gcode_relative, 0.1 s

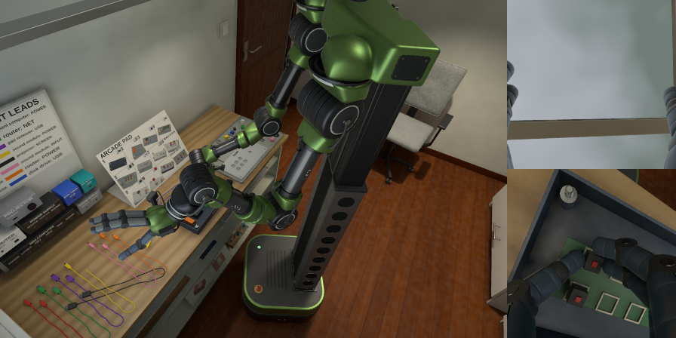R 409 -125 40, -34 20 -92, -7 97 23, 10, tips 0 -15 145, 12 9 145, -12 17 147. L 565 488 564, 87 48 -13, -11 -6 -99, 126, tips 0 75 145, 12 -74 147, -12 -74 147. Base. Camera 277 833 1184, -3 -70 -72, -100 -3 7

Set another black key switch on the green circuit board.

T1 G91 G1 X0.0 Y0.0 Z4.7 A0.2 B-0.4 C0.0 S15.4
T1 M100 (index) 0.0 1.0 0.0
